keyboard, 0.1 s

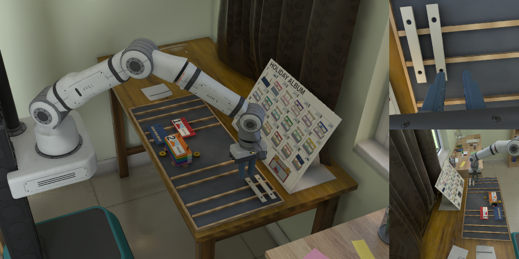R 175 1042 1144, -1 100 0, -92 -1 -40, 22. Camera 1112, 0 60 80, 100 -1 0

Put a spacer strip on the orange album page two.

> d7 f5 s6
